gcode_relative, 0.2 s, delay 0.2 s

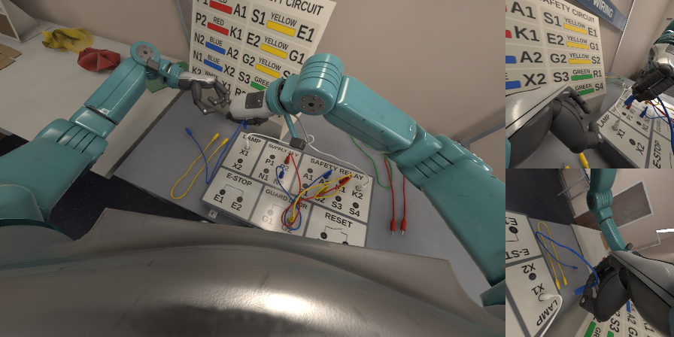R 430 75 1004, 38 15 -91, -3 99 15, 0, tips 17 36 106, 19 54 109, 6 45 63. L 490 163 971, -57 -56 -60, -70 72 0, 10, tips 18 -29 107, 18 -65 108, 6 -43 74. Base. Camera 125 9 1355, 44 6 -90, 14 -99 0

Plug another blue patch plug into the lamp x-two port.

T1 G91 G1 X-5.7 Y0.7 Z-5.5 A-0.2 B2.1 C-6.7 S0.0
T2 G91 G1 X6.3 Y25.6 Z-14.6 A5.6 B-5.6 C-0.6 S9.9
